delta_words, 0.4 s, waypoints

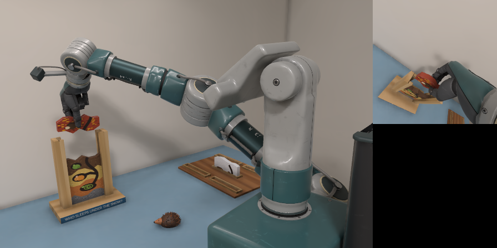R -324 248 934, 6 99 9, -59 -4 81, 10, tips 15 32 124, 24 58 126, 6 57 125, -10 43 56, -22 41 52. Base. Camera 516, -1 27 96, 100 3 0

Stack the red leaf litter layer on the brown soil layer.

R down 23 away 1 tipnear 1 ccw 1 close 10t501509498i500497499m500495498r500500500l501499501 B500500500
